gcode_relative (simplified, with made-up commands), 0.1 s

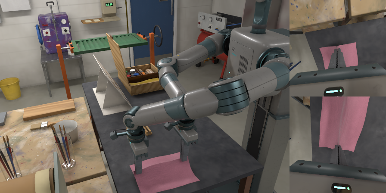R 495 254 56, 1 0 -100, 13 -99 0, 2. L 702 279 56, 0 -1 -100, 12 -99 1, 2. Base. Camera 795 1007 791, -16 -87 -47, -98 20 -4

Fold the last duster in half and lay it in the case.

T1 G91 G1 X0.2 Y-0.1 Z9.1 A0.0 B0.0 C0.0 S0.0
T2 G91 G1 X0.3 Y0.6 Z8.7 A0.0 B0.0 C0.0 S0.0
